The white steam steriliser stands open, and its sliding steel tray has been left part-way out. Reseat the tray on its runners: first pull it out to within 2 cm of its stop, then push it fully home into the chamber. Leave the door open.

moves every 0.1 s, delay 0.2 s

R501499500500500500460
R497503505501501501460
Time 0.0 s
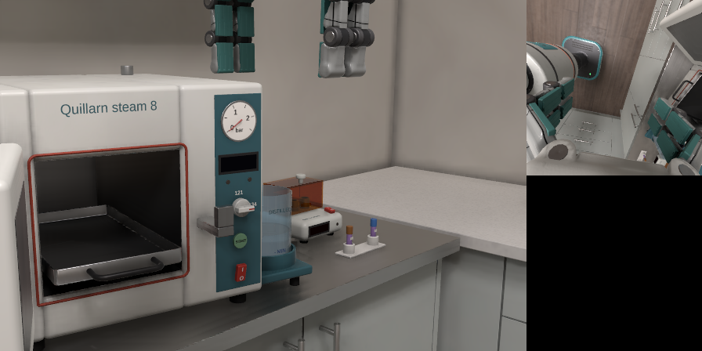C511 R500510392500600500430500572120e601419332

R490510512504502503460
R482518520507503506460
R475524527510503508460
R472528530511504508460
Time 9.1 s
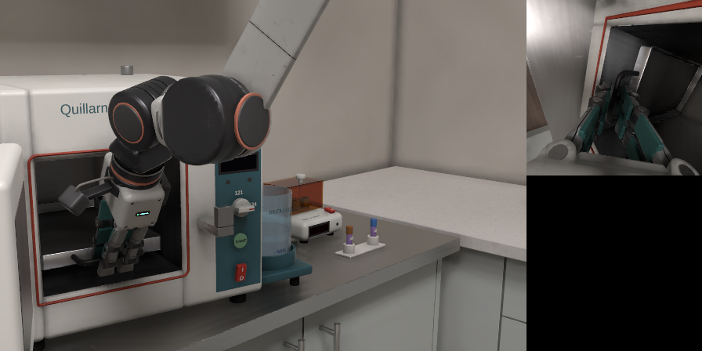C511 R445574461469582548456443569028e528443383

R502496498
R505490494
R509483488
R514474479
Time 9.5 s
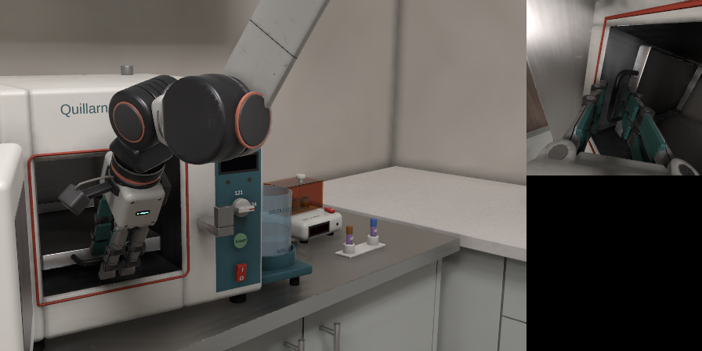C511 R445573461469582548456443569030e529442383

R518469473500500500530
R522471466
R525475462500500500540
R526479460500500500540
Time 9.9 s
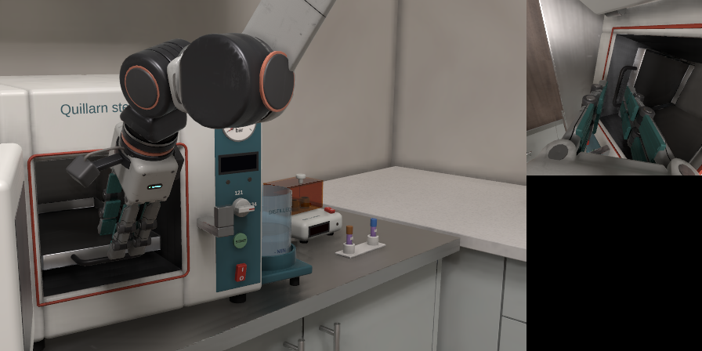C511 R451562451469582548456443569030e537434375

R525483462500500500530
R520488470
R514493480
R507496491
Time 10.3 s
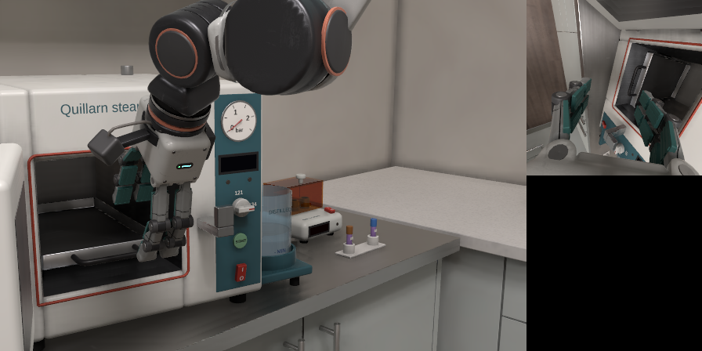C511 R462554434469582548456443569079e550424363

R503498497
hold
hold
hold
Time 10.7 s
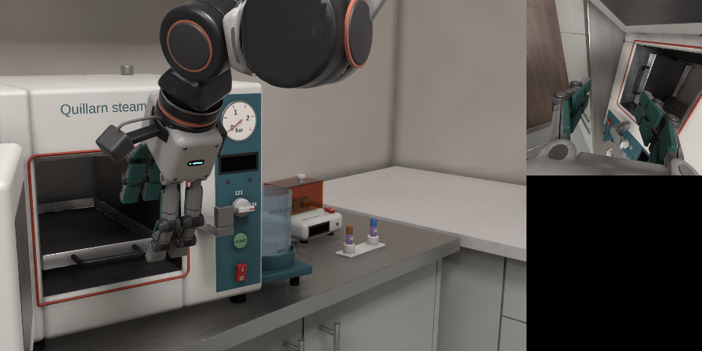C511 R464553430470582548456443569079e554423359

hold
hold
hold
hold
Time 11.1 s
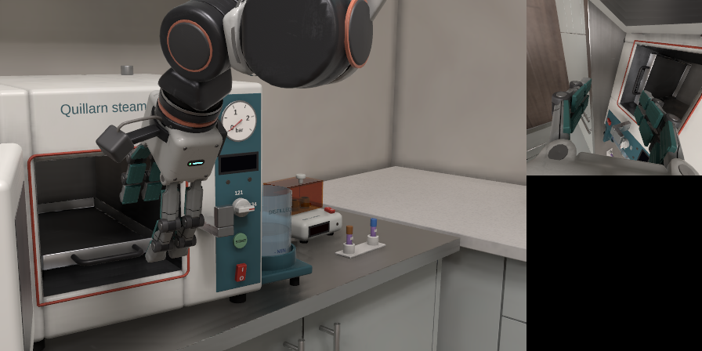C511 R464553430470582548456443569079e554422359

hold
hold
hold
hold
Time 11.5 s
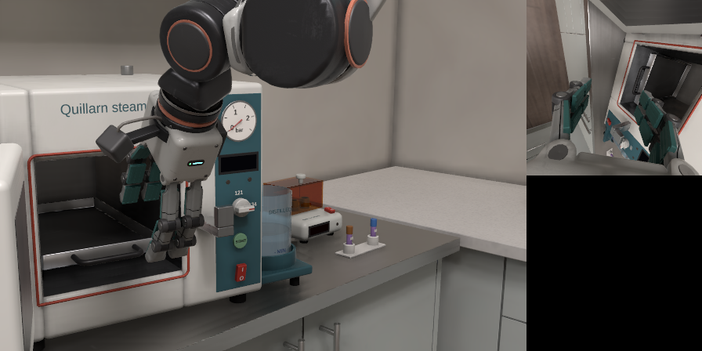C511 R464553430470582548456443569079e554423359

done
